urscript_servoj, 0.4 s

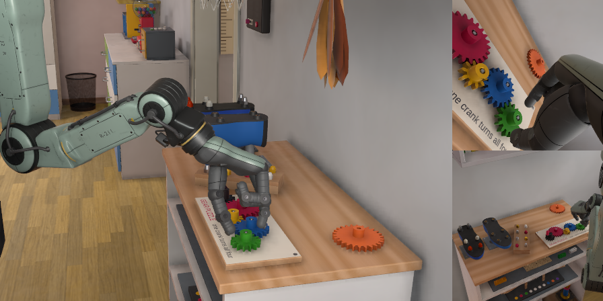R joints 58 -5 123 15 -76 -52, 367 -367 59, -4 -38 -93, 98 -20 3, 25, tips 20 26 149, 20 87 150, 8 53 86, -13 49 75. Torso joints 563. Base. Camera -155 -1148 508, 50 81 -32, 85 -52 1
servoj([1.0097, -0.0831, 2.1401, 0.2586, -1.3292, -0.9035])
rq_move(200)
set_thumb([0.020, 0.026, 0.149])
set_index([0.020, 0.087, 0.150])
set_middle([0.008, 0.053, 0.086])
set_ring([-0.013, 0.049, 0.075])
set_torso([0.563])
set_base([0.000, 0.000, 0.0000])

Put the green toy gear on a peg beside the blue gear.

servoj([1.0143, -0.0610, 2.2952, 0.2546, -1.5011, -0.8619])
rq_move(198)
set_thumb([0.020, 0.025, 0.149])
set_index([0.019, 0.087, 0.150])
set_middle([0.008, 0.053, 0.089])
set_ring([-0.013, 0.048, 0.079])
set_base([0.000, 0.000, -0.0002])
